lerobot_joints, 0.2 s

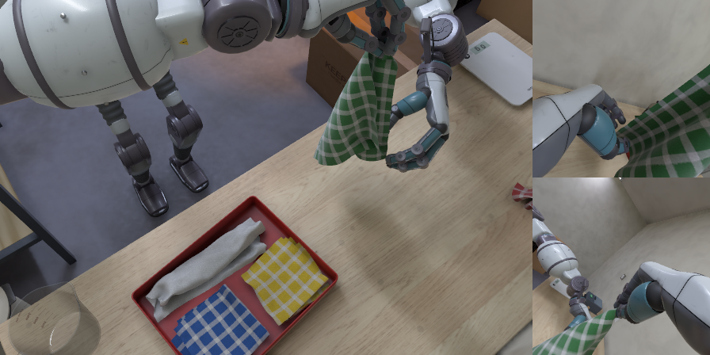R joints 137 28 -92 95 113 -25 -21, 749 198 1304, 35 48 -81, 7 84 53, 0, tips 19 52 154, 30 62 155, 7 62 154. L joints 100 65 -77 93 140 -32 11, 803 235 1060, -9 -91 -41, -100 9 0, 30, tips 21 -33 153, 30 -83 154, 6 -83 154. Torso joints 429. Base. Camera 1067 -233 1790, -41 29 -87, 58 81 0
{"right_j1.pos": 137.1, "right_j2.pos": 28.0, "right_j3.pos": -91.6, "right_j4.pos": 95.4, "right_j5.pos": 112.9, "right_j6.pos": -24.8, "right_j7.pos": -21.5, "right_grip.pos": 0, "right_thumb_x.pos": 19.2, "right_thumb_y.pos": 51.5, "right_thumb_z.pos": 153.6, "right_index_x.pos": 29.7, "right_index_y.pos": 62.3, "right_index_z.pos": 154.8, "right_middle_x.pos": 6.8, "right_middle_y.pos": 62.0, "right_middle_z.pos": 153.5, "left_j1.pos": 99.8, "left_j2.pos": 64.7, "left_j3.pos": -77.4, "left_j4.pos": 93.0, "left_j5.pos": 140.1, "left_j6.pos": -31.6, "left_j7.pos": 11.1, "left_grip.pos": 25, "left_thumb_x.pos": 20.9, "left_thumb_y.pos": -33.0, "left_thumb_z.pos": 152.9, "left_index_x.pos": 29.9, "left_index_y.pos": -83.0, "left_index_z.pos": 154.4, "left_middle_x.pos": 5.6, "left_middle_y.pos": -83.5, "left_middle_z.pos": 154.0, "t1.pos": 428.9, "forward.pos": 0.0, "left.pos": 0.0, "turn_left.pos": 0.0}

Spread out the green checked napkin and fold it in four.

{"right_j1.pos": 137.1, "right_j2.pos": 28.0, "right_j3.pos": -91.6, "right_j4.pos": 95.4, "right_j5.pos": 112.9, "right_j6.pos": -24.8, "right_j7.pos": -21.5, "right_grip.pos": 0, "right_thumb_x.pos": 25.9, "right_thumb_y.pos": 87.0, "right_thumb_z.pos": 137.4, "right_index_x.pos": 28.5, "right_index_y.pos": 39.1, "right_index_z.pos": 143.9, "right_middle_x.pos": 6.8, "right_middle_y.pos": 53.5, "right_middle_z.pos": 149.2, "left_j1.pos": 99.9, "left_j2.pos": 64.5, "left_j3.pos": -77.6, "left_j4.pos": 93.5, "left_j5.pos": 139.6, "left_j6.pos": -31.0, "left_j7.pos": 11.6, "left_grip.pos": 25, "left_thumb_x.pos": 21.0, "left_thumb_y.pos": -32.9, "left_thumb_z.pos": 152.8, "left_index_x.pos": 29.9, "left_index_y.pos": -83.1, "left_index_z.pos": 154.4, "left_middle_x.pos": 5.6, "left_middle_y.pos": -83.6, "left_middle_z.pos": 153.9, "t1.pos": 428.9, "forward.pos": 0.0, "left.pos": 0.0, "turn_left.pos": 0.0}
